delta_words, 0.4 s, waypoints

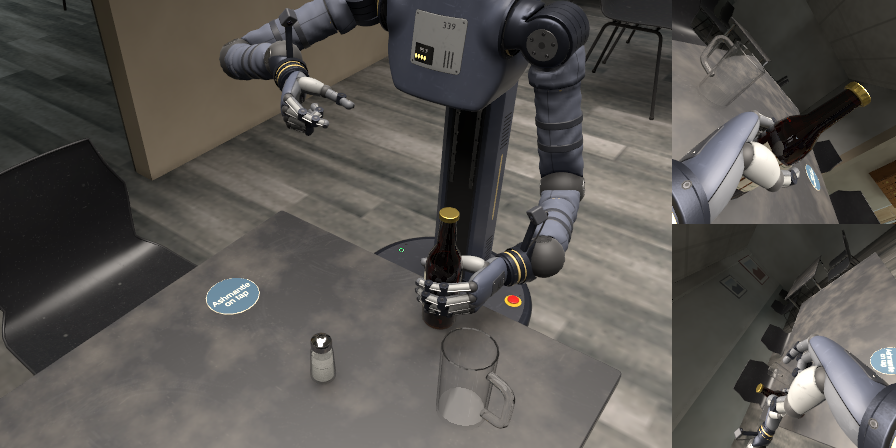R -16 468 949, 81 14 -57, -58 5 -81, 37, tips 15 11 124, 15 82 125, 6 43 74, -10 40 66, -22 39 60. L 133 689 784, -97 1 23, 23 0 97, 45, tips 15 -16 124, 21 -75 126, 4 -76 125, -12 -77 122, -27 -86 109. Camera 787, -2 59 80, 100 3 0

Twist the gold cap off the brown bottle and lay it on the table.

R right 0 close 1t500500500i501500500m500500500r500500500l500500499 L right 0 close 2t500501500i500499500m500508500r500508500l500500500
